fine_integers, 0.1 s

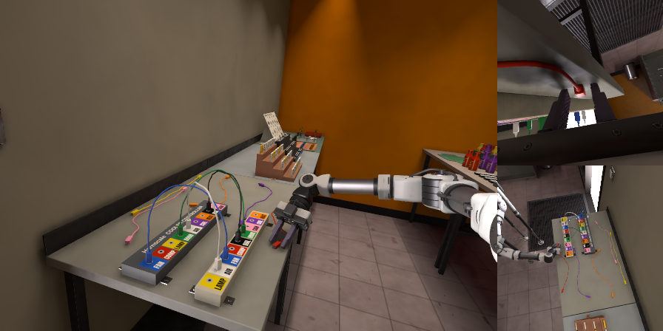R 734 -57 15, -13 76 -64, -98 -18 -1, 32. Base. Camera 284 502 449, 71 -65 -27, -66 -75 8
73369,-5686,1550,-18737,15559,8706,3200,0,0,0

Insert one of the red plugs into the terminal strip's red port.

73372,-5688,1458,-18749,15564,8697,0,10,6,0
